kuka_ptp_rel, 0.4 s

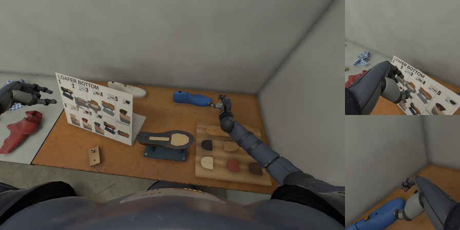R joints 12 32 -40 85 146 38 -30, 606 -239 89, 71 47 -53, 55 -83 0, 60, tips 15 9 124, 24 85 126, 7 85 125, -10 40 66, -21 39 60. L joints -31 47 48 128 65 -64 55, 418 434 356, 40 -52 -76, -79 -61 0, 22, tips 15 -21 124, 15 -73 126, 7 -43 74, -10 -40 66, -21 -39 60. Torso joints 810. Base. Camera 117 1 745, 51 1 -86, 1 -100 0

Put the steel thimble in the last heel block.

L: PTP_REL {A1 -8.07, A2 -14.45, A3 1.03, A4 -1.59, A5 0.50, A6 7.67, A7 -15.33}
L: GRIP(22.4)
